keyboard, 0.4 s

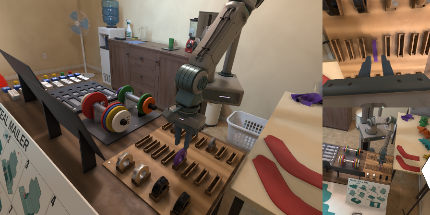R 94 378 472, 1 100 1, -77 0 64, 24. Base. Camera 471, 3 47 88, 100 -7 0

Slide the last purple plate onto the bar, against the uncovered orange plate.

> d3 f6 s3
